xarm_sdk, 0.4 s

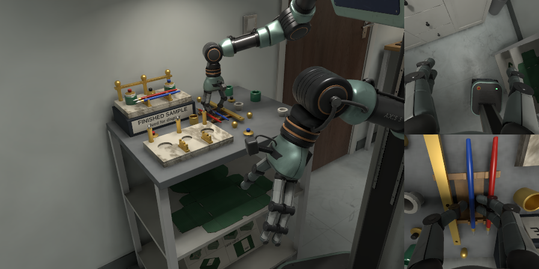R 368 -489 28, 0 0 -100, 92 38 0, 16, tips 0 -17 145, 12 16 146, -12 16 146. L 431 240 142, 42 0 -91, 0 -100 0, 126, tips 0 75 145, 12 -74 147, -12 -74 147. Base. Camera 584 670 534, -12 -88 -46, -98 16 -6
right.set_servo_cartesian([367.5, -489.3, 27.7, 180.0, -0.1, 112.5])
right.set_gripper_position(106)
right.move_thumb(0.0, -16.6, 144.9)
right.move_index(11.5, 16.4, 146.3)
right.move_middle(-11.5, 16.0, 146.4)
left.set_servo_cartesian([431.1, 240.2, 141.7, 179.9, -24.8, 0.0])
left.set_gripper_position(850)
left.move_thumb(0.0, 75.1, 145.4)
left.move_index(11.5, -74.1, 146.5)
left.move_middle(-11.5, -74.1, 146.5)
base.move(0.0, 0.0, 0.0)

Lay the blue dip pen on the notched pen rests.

right.set_servo_cartesian([367.4, -489.0, 24.8, 180.0, -0.1, 112.7])
right.set_gripper_position(28)
right.move_thumb(0.0, -10.5, 145.1)
right.move_index(11.5, 10.2, 146.3)
right.move_middle(-11.5, 8.7, 146.4)
left.set_servo_cartesian([431.3, 240.1, 141.6, 179.8, -24.8, 0.0])
